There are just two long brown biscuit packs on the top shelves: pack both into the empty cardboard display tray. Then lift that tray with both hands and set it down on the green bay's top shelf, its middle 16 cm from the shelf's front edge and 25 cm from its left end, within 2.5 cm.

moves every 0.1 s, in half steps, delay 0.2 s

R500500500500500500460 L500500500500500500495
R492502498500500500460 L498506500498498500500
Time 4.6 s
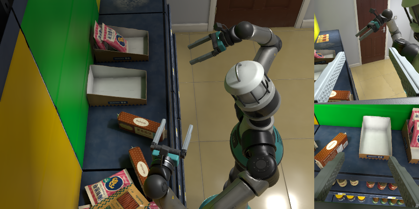C554 R524790522414550494496505600080e615807552 L509761422529507595596496471080e525815355

R482506498500500498460 L494514500496496500500
R462514494500500494461 L486530500490494500500
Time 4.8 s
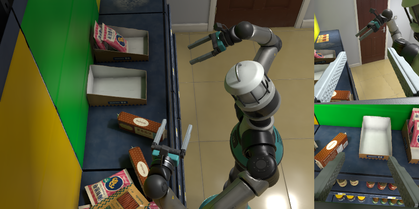C554 R524790522414550494496505600074e615807552 L509761422529507595596496471075e525815355

R438522490500500492500 L476548498482490500500
R416530488502500490500 L468566498476486500500
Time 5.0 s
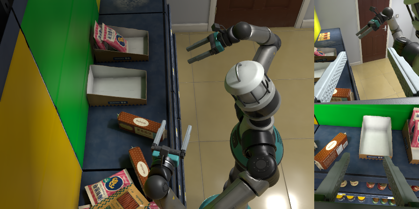C554 R521790521414551494496505600056e614806553 L508763422527509596596496473075e525816354

R404534485502500488500 L464578496472482500500
R398536483502500486500 L462584496470482502500
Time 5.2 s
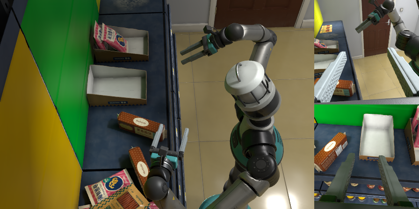C554 R511794520417555495496504600034e604799557 L504771421522519596598493479075e527816352

R396536483502500486500 L460584496470482502500
R396536485502502488500 L460584494470480500500
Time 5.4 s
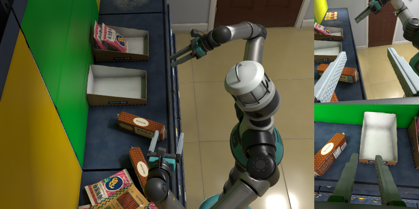C554 R500798518420560495496504600031e591796560 L500781421515529594599492487075e529817350

R398536485502502488500 L462586494468480500500
R398534483502500488500e370528475 L462586492468480502500
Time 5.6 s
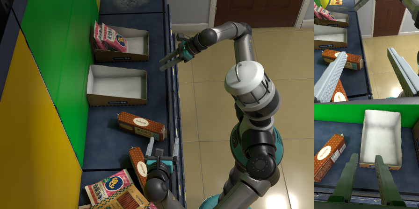C554 R488802517423564495497503600031e575798561 L495790420508540591599491495075e531818348

R396534483504500486500e384522467 L462584494470482502500e506500494
R396534485504500486500 L460582492470482500500e506506496
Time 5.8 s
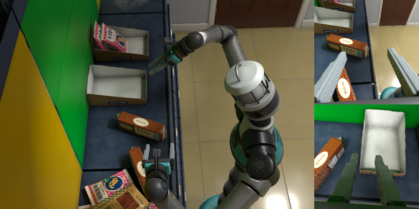C554 R477806515427568496497503600031e560801558 L491799420501551586600491504075e532818347

R396534485502500488500 L460582492470480500500
R398534485502502488500 L462584492468480502500
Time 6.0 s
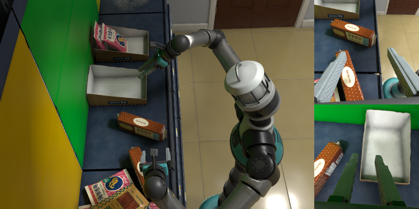C554 R469809513430571496497502600031e554802556 L488806419497558582599492510075e533818347

R398534485504502488500 L464582492468480502500
R404530485504500488500 L466574492472482500500
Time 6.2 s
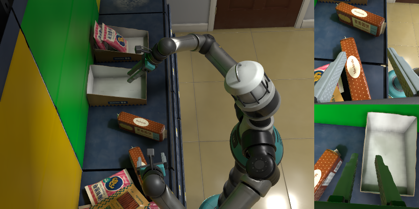C554 R454814511434575497497502600031e539805548 L482818418489569572598494520075e533819347

R416526488502500490500 L470564492478486500500
R438518492502500494500 L480548494482490502500
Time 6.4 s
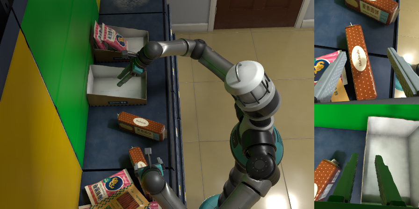C554 R444818510438579498497501600031e530805541 L478826417485576563596497528075e533820347

R460510496502500498500 L488530496488492502500
R480502500500500500500 L494514498494496500500
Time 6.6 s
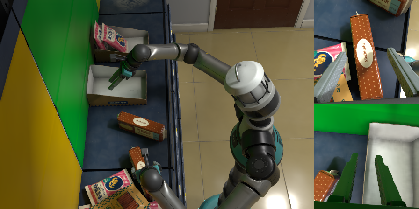C554 R436821508441581498497500600031e525804536 L476832416482580557595499532075e532820348

hold
hold
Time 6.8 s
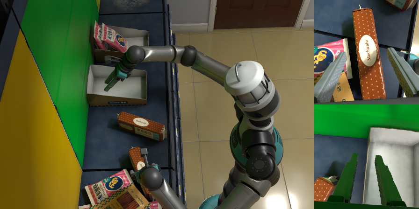C554 R434821508441581498497500600031e523804534 L475834416481582554594500533075e532821348

hold
hold
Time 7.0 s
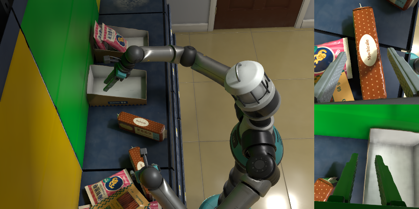C554 R434821508441581498497500600031e523804534 L475834416481582554594500533075e532821348

R500502500500500500496 L500500502500500500496
R500508500 L498506506500498500500
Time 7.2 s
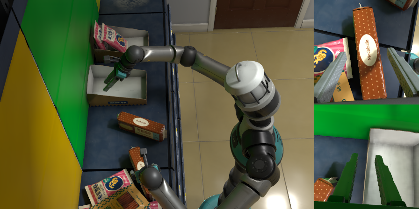C554 R434821508441581498497500600031e523804534 L475834416481582554594500533075e532821348

R504516502500500500496 L498512510500496500496
R508532504500500500496 L496522516500494500496
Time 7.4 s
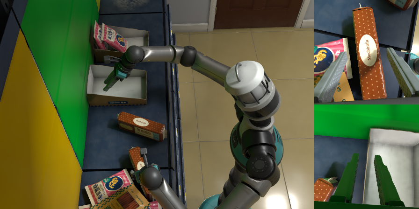C554 R434822508441581498497500600027e523804534 L475834417481582554594500534071e532821348

R510546504500500500496 L494532520500494500496
R506560504500502500496 L494542522500494500496
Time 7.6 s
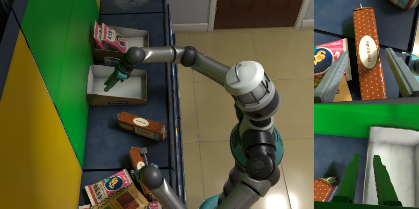C554 R435825509441581498497500600023e524806535 L474836418480582553593500536067e532822349

R502566504500502500496 L494548520500496500496
R496564502500500500496 L494544516500498500496
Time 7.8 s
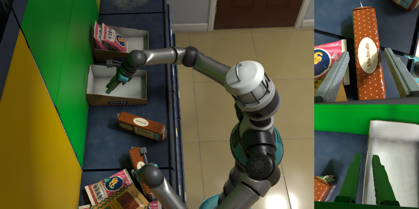C554 R435829509441581498497500600019e525807536 L474840420479582553593500537063e532823349

R492558502500500500496 L494536512500500500496
R488548502500500500496 L496524506500500500496
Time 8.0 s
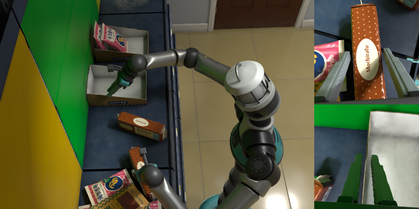C554 R435837509441581499498500600015e527811538 L473845422478582553592500538059e532825350

R488538498500500500497 L498516504500500500496
R492526498500500500497 L500508502500500502496
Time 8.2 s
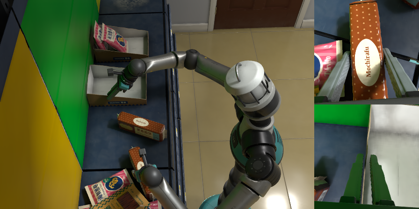C554 R434843510441581499498500600011e527813538 L473848423478582553592500539055e532827351

R494516500 L500502500500500500496
R498508500500500500497
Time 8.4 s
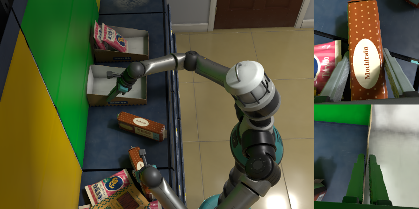C554 R433847509441581499498500600005e527816537 L472850423477582553592500539052e532828351

L500502500500500500496
L500502500500500500505
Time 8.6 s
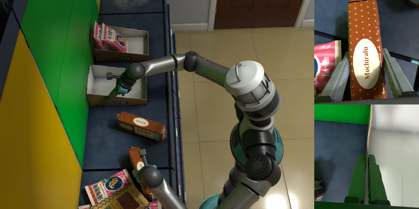C554 R433848509441581499498500600003e527816537 L472850423478582553592500539051e532828351

hold
L500500500
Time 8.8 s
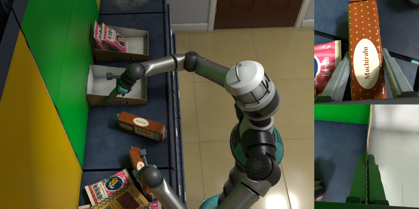C554 R433848509441581499498500600002e527816537 L472850423478582553592500539049e532828351

R500500500500504500505 L498492504500500500505
R504500500500508500500 L494482508
R508502500500514500500 L484468518500496500500
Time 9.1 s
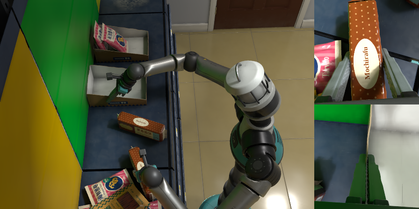C554 R433848509441581499498500600002e527816537 L472850423478582553592500539049e532828351

R512502502500520500500 L476460528500492500500
R514502502500526500500 L466460538500486500500
